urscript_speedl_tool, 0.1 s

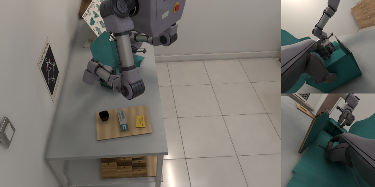R -114 1126 1303, -19 91 -36, -43 -41 -81, 0, tips 33 79 92, 26 110 121, 5 40 64, -11 38 59, -27 37 54. L -199 1029 1128, 16 93 34, -41 37 -83, 53, tips 15 -13 124, 24 -80 125, 5 -82 126, -11 -40 66, -27 -38 60. Base. Camera 1110, -1 72 69, 100 2 0

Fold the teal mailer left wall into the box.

speedl(in_tool([0.000, 0.000, 0.000, 0.00, 0.00, 0.00]), a=5) # right
rq_move(255) # right
set_thumb([0.000, 0.000, 0.000]) # right
set_index([0.000, 0.000, 0.000]) # right
set_middle([0.000, 0.000, 0.000]) # right
set_ring([0.000, 0.000, 0.000]) # right
set_little([0.000, 0.000, 0.000]) # right
speedl(in_tool([-0.003, 0.014, 0.008, -0.10, 0.03, -0.01]), a=5) # left
rq_move(128) # left
set_thumb([0.000, -0.030, 0.000]) # left
set_index([0.000, 0.000, 0.000]) # left
set_middle([0.000, 0.000, 0.000]) # left
set_ring([0.000, 0.000, 0.000]) # left
set_little([0.000, 0.000, 0.000]) # left
set_base([0.000, 0.000, 0.00])
